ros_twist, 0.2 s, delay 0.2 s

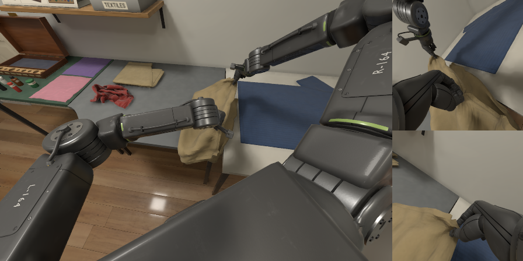R 558 -458 143, 19 10 -98, 83 -55 10, 0, tips 13 31 105, 14 43 105, 5 38 52, -9 36 47, -18 35 43. L 362 -244 115, 2 -4 -100, -56 83 -4, 0, tips 15 -38 102, 17 -49 104, 7 -45 106, -11 -42 102, -23 -44 92. Base. Head -26 54. Camera 119 -34 536, 52 -25 -82, -44 -90 0

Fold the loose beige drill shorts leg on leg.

right_twist: {linear: {x: -0.019, y: -0.023, z: -0.068}, angular: {x: -0.07, y: 0.11, z: -0.04}}
right_gripper: {position: 0.000}
right_thumb: {thumb_x: 0.000, thumb_y: 0.000, thumb_z: 0.000}
right_index: {index_x: 0.000, index_y: 0.000, index_z: 0.000}
right_middle: {middle_x: 0.000, middle_y: 0.000, middle_z: 0.000}
right_ring: {ring_x: 0.000, ring_y: 0.000, ring_z: 0.000}
right_little: {little_x: 0.000, little_y: 0.000, little_z: 0.000}
left_twist: {linear: {x: -0.016, y: -0.021, z: -0.053}, angular: {x: 0.04, y: 0.02, z: 0.00}}
left_gripper: {position: 0.000}
left_thumb: {thumb_x: 0.000, thumb_y: 0.000, thumb_z: 0.000}
left_index: {index_x: 0.000, index_y: 0.000, index_z: 0.000}
left_middle: {middle_x: 0.000, middle_y: 0.000, middle_z: 0.000}
left_ring: {ring_x: 0.000, ring_y: 0.000, ring_z: 0.000}
left_little: {little_x: 0.000, little_y: 0.000, little_z: 0.000}
cmd_vel: {linear: {x: 0.000, y: 0.000}, angular: {z: 0.00}}
head: {pan: 0.00, tilt: 0.00}
